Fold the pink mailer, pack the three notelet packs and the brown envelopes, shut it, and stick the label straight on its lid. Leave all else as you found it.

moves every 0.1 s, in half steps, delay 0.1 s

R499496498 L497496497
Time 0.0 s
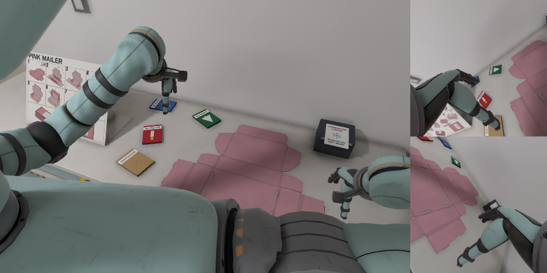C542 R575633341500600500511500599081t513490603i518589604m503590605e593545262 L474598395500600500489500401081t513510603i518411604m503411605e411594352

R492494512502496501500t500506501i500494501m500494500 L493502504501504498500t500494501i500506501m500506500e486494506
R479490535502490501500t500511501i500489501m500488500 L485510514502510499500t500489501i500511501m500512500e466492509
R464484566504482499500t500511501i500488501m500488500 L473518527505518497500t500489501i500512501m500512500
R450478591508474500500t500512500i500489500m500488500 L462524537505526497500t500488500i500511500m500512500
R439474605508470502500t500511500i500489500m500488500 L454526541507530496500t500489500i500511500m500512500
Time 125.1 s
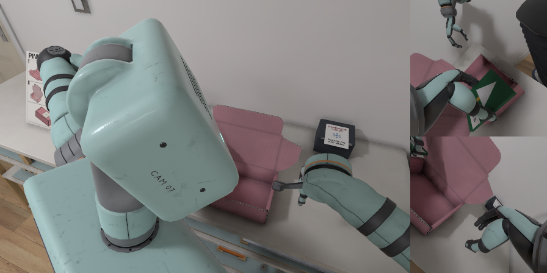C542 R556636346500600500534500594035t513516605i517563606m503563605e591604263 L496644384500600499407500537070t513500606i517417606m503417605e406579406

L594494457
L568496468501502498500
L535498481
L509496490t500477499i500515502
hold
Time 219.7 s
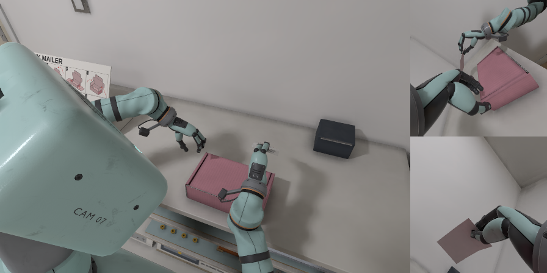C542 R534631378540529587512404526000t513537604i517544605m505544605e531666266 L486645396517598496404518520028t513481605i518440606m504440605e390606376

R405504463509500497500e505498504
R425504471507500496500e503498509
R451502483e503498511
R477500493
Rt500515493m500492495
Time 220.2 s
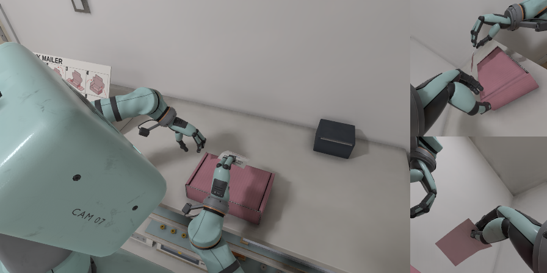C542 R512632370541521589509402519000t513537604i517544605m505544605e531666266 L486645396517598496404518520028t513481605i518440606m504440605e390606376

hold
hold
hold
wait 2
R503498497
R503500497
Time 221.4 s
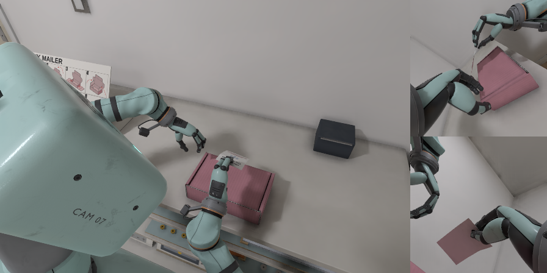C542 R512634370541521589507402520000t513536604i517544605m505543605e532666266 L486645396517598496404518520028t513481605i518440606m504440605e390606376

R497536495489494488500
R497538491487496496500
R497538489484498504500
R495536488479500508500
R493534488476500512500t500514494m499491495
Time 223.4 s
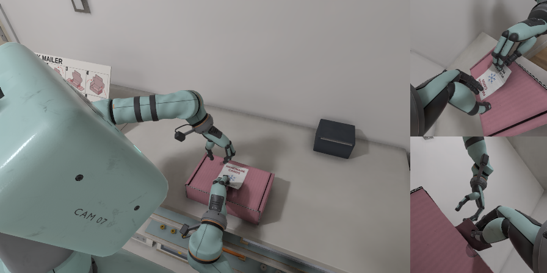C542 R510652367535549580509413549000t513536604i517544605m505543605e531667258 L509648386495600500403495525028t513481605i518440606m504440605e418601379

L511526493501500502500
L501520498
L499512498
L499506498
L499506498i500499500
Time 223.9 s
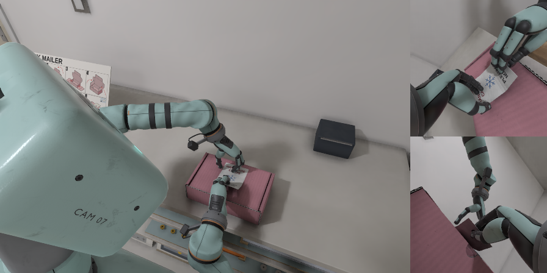C542 R510652367535549580509413549000t513536604i517544605m505543605e531667258 L513654384492600502404492525028t513481605i517441606m504440605e424603377

R500496500499500502500t500511496i500491496m499493496
R502494501492502506500t500504499i500497499m499498499 Li501497500
R502492501483502509500t500499500i500501500m500501500
R503492503475504515500t500499500i500502500e482502520
R503490505471506519500t500501500i500499500m501499500e489498536 Lm500500501
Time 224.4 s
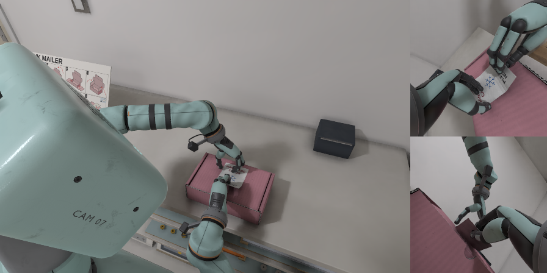C542 R510652367533555576513417554000t514536604i517545605m504544605e529668259 L513654384492600502403492525028t513481605i518441605m504440605e424604377

R504490507467506521500t499500500i499500500m501500500e491496550 Li500497500
R504492507462506522500t499498500i500502500m501502500e485494556 L498500499t500503500i500494500m500497501
R504494507460506522500t499490500i500509500m500510500e477492562 L496486499t500509500i500487500m500490501
R503496509458506523500t499495500i501503500m500504500e472488567 L492468500502498501500t500514500i500485500m500483501
R503498509456504522500t498489500i500506501m500506500e465482569 L472448504501486496500t500517500i500485500m500482500
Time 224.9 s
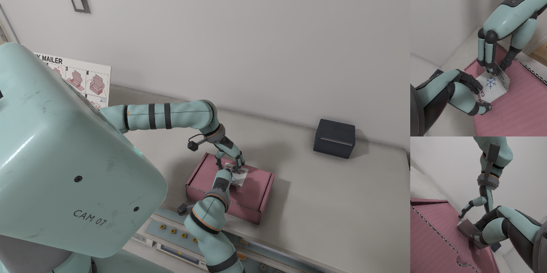C542 R511651368523582552531443576003t514533604i517548605m506547605e525666272 L513653384492600502404492525035t513484605i518435605m504437606e423603377

R502500507454504522500i500502500m499502500e461478568 L447436511502474492500t500518500i500485500m500483499
R500500506454504520500t499487499i500508500m498508500e461474568 L425444515501462490500t500517498i500487499m500485499
R500500506457502518500t499493500i501502500m498503500e465472563 L411454517502456488500t500511498
R501500502462502516500t500490499i501506500m499506500e467472555 L406458520502454488500i500496499m500495500
R501500498469502514500e474476544 L415460519501456490500
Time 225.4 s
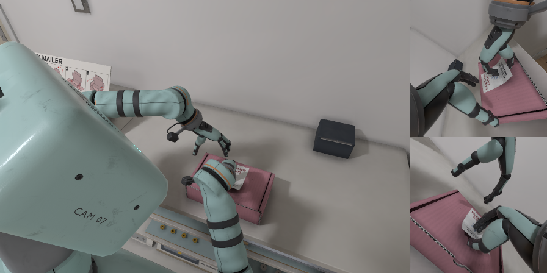C542 R512653370505599512541487590025t512518604i517556605m504556605e515660289 L498640388499600503400499498081t513508604i518413605m503412605e402594380

R501498498481500509500e522484532 L449474510500472494500
Rt501498500e573486522 L485490502
Rt501500501e599482517 L501498498
Rt501506500i499496499m500498499e607472519
Rt501515499i499491498m500495499e610458522
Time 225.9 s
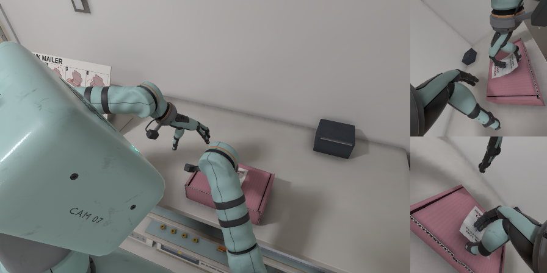C542 R511653370499600497541503591035t513512603i518560605m504560605e525656297 L486635391504600504403505476081t513510603i518411604m503410605e389589377

R499496498t501522496i499487497m500493498e613442525
Rt501517497i500491498e614422530
Rt499494502i501508502m500505501e608404530
R503500497497500503500t499484504i501513503m500508502e586400528 L492494500501494498500
R503504497485500510500t499479503i500513502m500509501e546432522 L458478508502478494500
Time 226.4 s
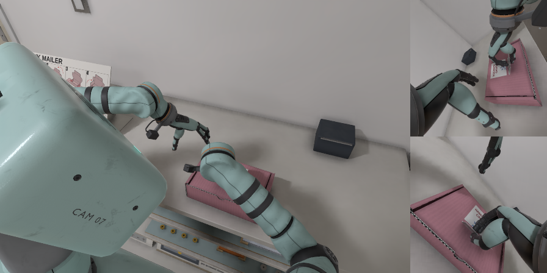C542 R511653370500600497542503591009t514530602i517550603m504554604e554638305 L486635391504600504403505476081t513510603i518411604m503410605e388589377

R501504496475500513500t499484501 L422464516503460490500
R497502497483500509500t499489500i500503500 L407458518504452487500
R497504497i500503500m500501500 L411458517504454487500
Rt500496500i500504501 L431466513503464490500
Rt500505500i500505501 L453478509502476494500
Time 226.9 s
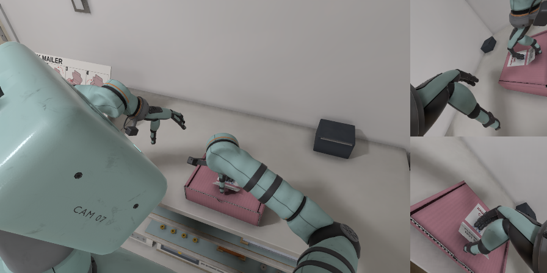C542 R511654369493599485541517589041t512508605i517560605m504563605e559628308 L467626396512599510418515445081t513510603i518411604m503410605e369583369

Rt501510499i500498500m500499500 L477488506501488498500
Rt501518497i500493498m500496499
Rt502522495i500489497m500493498
Rt501514497i500493499m500496499
Rt500504500i500500501m500500501 L501496496500500500500
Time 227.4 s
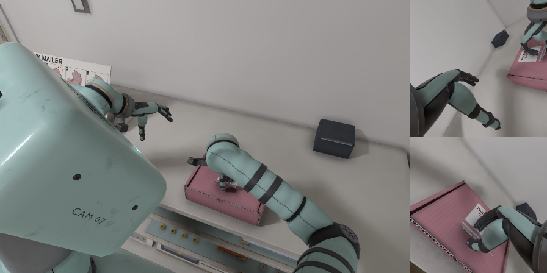C542 R511655370493599484541517590021t513523603i517555603m504559604e559628308 L461624397513598511425518436081t513510603i518411604m503410605e364581365

Rt499496502i500505502m500503502
Rt499493502i500506501m500504501
Rt499493501i500506501
Rt500494501i500506501m500503501
Rt500495501m500503501
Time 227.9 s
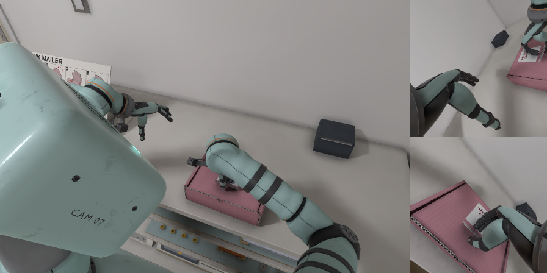C542 R511655369493599484541517590021t513524603i517555604m504559604e559628308 L461624397513598511425518436081t513510603i518411604m503410605e364581365

Rt500496501i500506501 L502498499
hold
Rt500498500 L502498499
Rt500498500i500506501
Rm500503501
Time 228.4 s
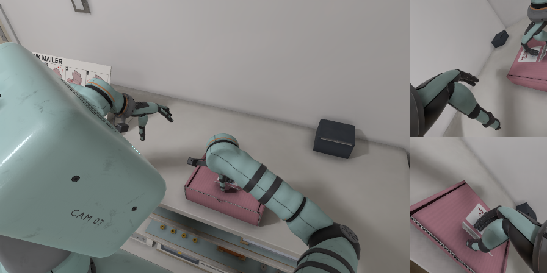C542 R511655369493599484541517590028t513518604i517557604m504560604e559628308 L461624397513598511425518436081t513510603i518411604m503410605e364581365

hold
hold
hold
hold
hold
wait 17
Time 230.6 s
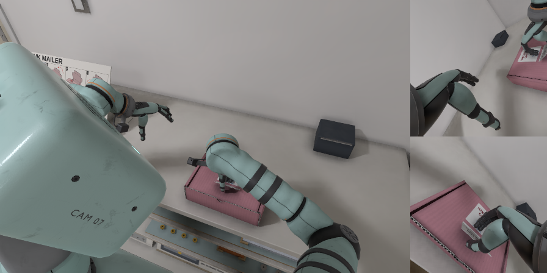C542 R511654369493599484541517590030t513517604i517558604m504561604e559628308 L461624397513598511425518436081t513510603i518411604m503410605e364581365

hold
hold
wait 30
R501488498
R500476494
R496474480t500499500
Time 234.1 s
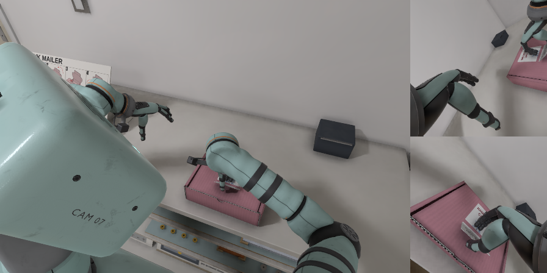C542 R511653369493598484541517590033t513517604i517562605m504562605e559628309 L461624397513598511425517436081t513510603i518411604m503410605e364581365

R487482465
R483496459
R486508464t500499500
R492516479
R497518491
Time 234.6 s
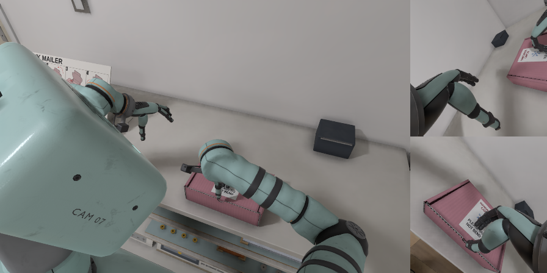C542 R508652361493599485541517590034t512516604i517562605m504563605e562625308 L461624397513598511425518436081t513510603i518411604m503410605e364581365

R499516496
R501510498e493516494
Ri501502500e493514496
hold
Ri501503501
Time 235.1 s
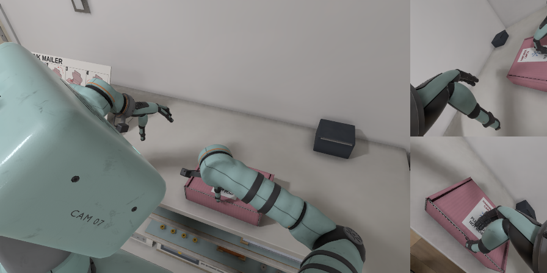C542 R507655361493599485541516590034t512516604i517562605m504562605e561628307 L461624397513598511425518436081t513510603i518411604m503410605e364581365

Rm499502501
R499506496
Ri501504501
Ri501504501
hold
Ri501505501
Rm500502501
hold
Rm500503501
Ri501506502
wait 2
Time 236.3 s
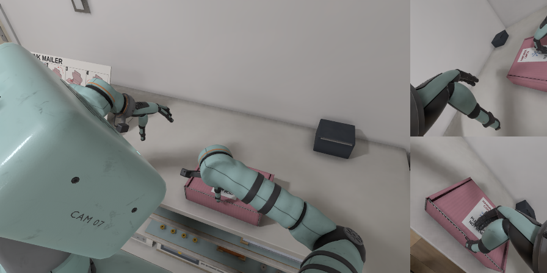C542 R507654361493599486541516590034t512516604i518562605m503563605e561628307 L461624397513598511425518436081t513510603i518411604m503410605e364581365

Ri501507501
hold
Ri501507500
Rm500501500
Ri501508500
hold
Rm500501501
Ri501508501
Rm500500501
Ri501509501
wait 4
Ri501510500m500499500
hold
hold
Rm500499501
hold
Ri500510501
R502502501m500500501
R504492507
